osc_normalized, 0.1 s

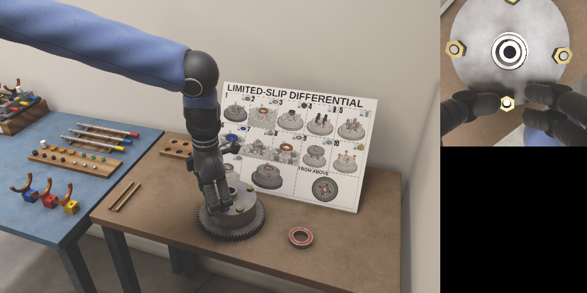R 543 -685 881, 0 -1 -100, -99 -17 0, 23, tips 0 -25 159, 15 20 160, -15 20 160. Base. Camera -132 -587 1524, 81 -15 -57, -22 -97 -6

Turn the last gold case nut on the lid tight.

[0.040, 0.034, -0.002, 0.000, 0.000, 0.000, 0.75, 0.000, 0.010, 0.002, 0.000, 0.000, 0.000, 0.000, 0.000, 0.000, 0.000, 0.000, 0.000]
